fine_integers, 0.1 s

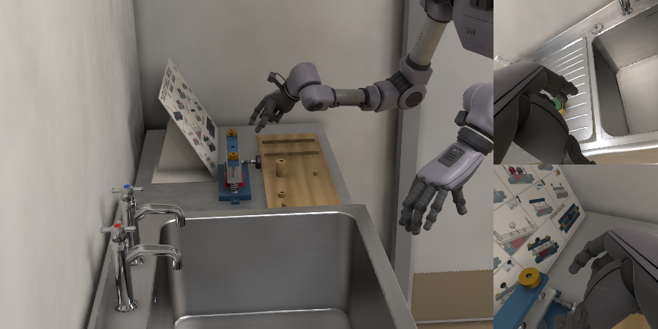R 477 -497 147, 59 -5 -81, -23 -97 -11, 34, tips 15 12 124, 23 80 126, 5 43 74, -11 40 66, -27 37 59. L 520 425 293, 0 0 -100, -100 0 0, 96, tips 15 12 123, 26 -105 124, 5 -106 125, -16 -106 122, -40 -102 103. Base. Camera 1269 1410 923, -34 -85 -40, -92 38 -3
47718,-49691,14736,-29325,3912,-9614,3427,1471,1249,12440,2350,8021,12557,500,4333,7424,-1133,4033,6597,-2699,3730,5899,51984,42457,29278,22211,-22215,6,9600,1503,1199,12309,2592,-10543,12444,500,-10619,12530,-1612,-10634,12168,-3972,-10202,10318,0,0,0

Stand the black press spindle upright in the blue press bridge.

46404,-51137,12780,-28712,5996,-10242,3417,1513,1171,12423,2340,8016,12559,500,4334,7435,-1135,4033,6608,-2752,3730,5826,51983,42454,29276,22215,-22216,0,9600,1500,1195,12310,2592,-10541,12444,500,-10617,12531,-1612,-10633,12168,-3972,-10201,10319,6,8,3
